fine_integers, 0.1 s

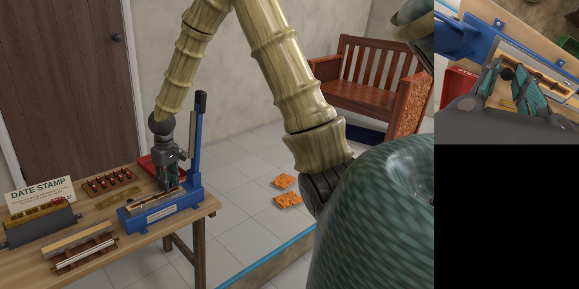R 428 -625 95, -2 -1 -100, 78 63 -2, 32. Base. Camera 415 259 695, -16 -87 -46, -98 18 0
42819,-62519,9501,-13465,-28287,269,3230,0,0,0

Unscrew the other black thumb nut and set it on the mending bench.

42790,-62492,9344,-15987,-26919,247,3187,-1,1,1
